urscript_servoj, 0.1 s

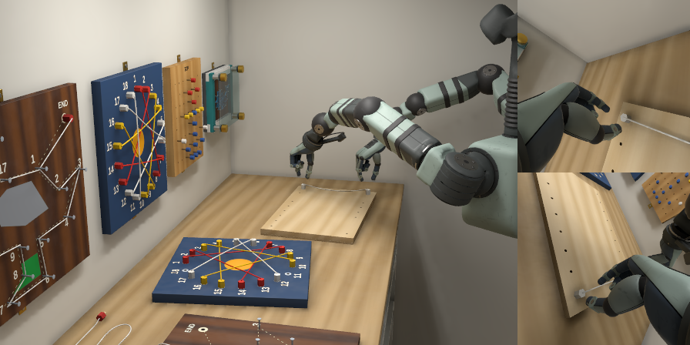R joints 127 18 48 92 19 -24 -66, 538 -10 892, 1 0 -100, 42 91 0, 14, tips 13 21 104, 13 58 106, 6 37 62, -8 34 55. L joints 117 1 39 52 41 -19 -25, 703 106 889, 0 0 -100, -100 -2 0, 14, tips 13 -21 105, 13 -58 105, 5 -36 62, -8 -34 56. Torso joints 601. Base. Camera -807 1537 1482, 74 -61 -27, -64 -77 -1
servoj([2.2216, 0.3218, 0.8303, 1.6044, 0.3280, -0.4196, -1.1438]) # right
rq_move(209) # right
set_thumb([0.013, 0.021, 0.104]) # right
set_index([0.013, 0.058, 0.106]) # right
set_middle([0.006, 0.037, 0.062]) # right
set_ring([-0.008, 0.034, 0.055]) # right
servoj([2.0349, 0.0222, 0.6851, 0.9041, 0.7220, -0.3274, -0.4345]) # left
rq_move(211) # left
set_thumb([0.013, -0.021, 0.105]) # left
set_index([0.013, -0.058, 0.105]) # left
set_middle([0.005, -0.036, 0.062]) # left
set_ring([-0.008, -0.034, 0.056]) # left
set_torso([0.601])
set_base([0.000, 0.000, 0.0000])

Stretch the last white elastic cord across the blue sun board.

servoj([2.2048, 0.3184, 0.8244, 1.6111, 0.3189, -0.3980, -1.1466]) # right
set_thumb([0.012, 0.021, 0.104]) # right
set_index([0.012, 0.058, 0.105]) # right
servoj([2.0075, 0.0080, 0.6776, 0.8771, 0.7113, -0.3255, -0.4325]) # left
set_middle([0.005, -0.036, 0.061]) # left
set_ring([-0.008, -0.034, 0.055]) # left
